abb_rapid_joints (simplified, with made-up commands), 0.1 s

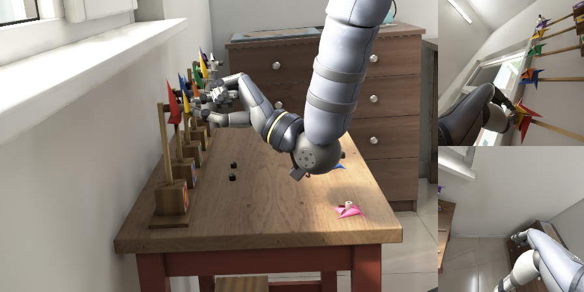R joints 76 49 -50 113 61 -99 50, 545 -226 419, 0 0 -100, 100 0 0, 96, tips 15 -12 123, 21 106 124, 4 106 125, -13 107 122, -28 104 102. L joints 26 80 -98 82 -85 -96 122, 411 592 199, 83 56 3, -40 62 -67, 1, tips 15 -35 125, 16 -56 126, 7 -45 64, -10 -42 58, -22 -42 52. Torso joints 718. Base. Camera -214 1243 393, 64 -71 -29, -76 -65 -8
T_ROB_R: MoveAbsJ [76.4,49.3,-50.5,112.7,60.7,-98.7,50.0], v10, fine, tool0;
T_ROB_R: g_MoveTo 96.0;
T_ROB_R: Set_thumb [14.9,-12.1,123.1];
T_ROB_R: Set_index [21.1,105.6,124.2];
T_ROB_R: Set_middle [4.0,106.3,125.3];
T_ROB_R: Set_ring [-12.5,106.7,121.6];
T_ROB_R: Set_little [-28.2,104.4,102.2];
T_ROB_L: MoveAbsJ [26.5,80.2,-97.7,82.3,-84.6,-96.5,121.5], v10, fine, tool0;
T_ROB_L: g_MoveTo 0.6;
T_ROB_L: Set_thumb [15.0,-34.7,124.5];
T_ROB_L: Set_index [16.1,-56.1,126.4];
T_ROB_L: Set_middle [6.6,-44.5,64.2];
T_ROB_L: Set_ring [-10.4,-41.5,57.6];
T_ROB_L: Set_little [-21.6,-41.6,51.9];
Set_torso [717.8];
Set_base [0.0,0.0,0.0];

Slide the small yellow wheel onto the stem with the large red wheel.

T_ROB_R: Set_thumb [14.9,-12.0,123.1];
T_ROB_L: MoveAbsJ [26.5,80.2,-97.7,82.2,-84.6,-96.5,121.6], v10, fine, tool0;
T_ROB_L: g_MoveTo 0.5;
T_ROB_L: Set_thumb [16.0,-39.2,123.0];
T_ROB_L: Set_index [16.5,-51.6,124.9];
T_ROB_L: Set_middle [6.6,-44.5,64.1];
T_ROB_L: Set_ring [-10.6,-41.7,57.5];
T_ROB_L: Set_little [-21.0,-41.2,52.1];
